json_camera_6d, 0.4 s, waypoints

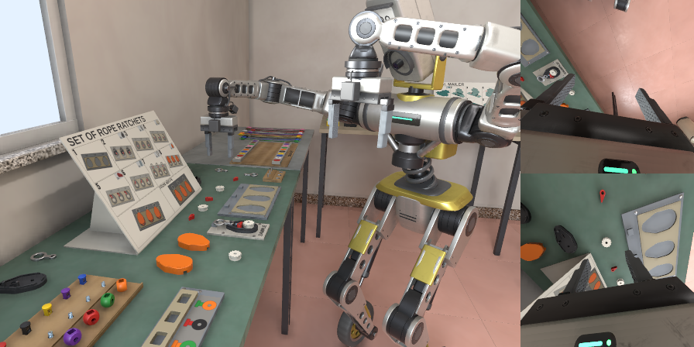R -132 -68 1157, 0 95 31, 96 9 -27, 63. L 201 -77 737, 0 95 31, 65 24 -72, 110. Base. Camera 425, 0 -95 -31
{"right": {"position": [-0.132, -0.068, 1.157], "rotation": [0.288, -0.294, 0.911, 0.958, 0.089, -0.274], "gripper": 0.063}, "left": {"position": [0.201, -0.077, 0.737], "rotation": [0.762, -0.201, 0.616, 0.648, 0.237, -0.724], "gripper": 0.110}, "base": [0.000, 0.000, 0.000]}

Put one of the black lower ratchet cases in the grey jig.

{"right": {"position": [-0.149, -0.061, 1.194], "rotation": [0.909, -0.128, 0.397, 0.417, 0.282, -0.864], "gripper": 0.063}, "left": {"position": [0.201, -0.077, 0.737], "rotation": [0.762, -0.201, 0.616, 0.648, 0.237, -0.724], "gripper": 0.110}, "base": [0.000, 0.000, 0.000]}
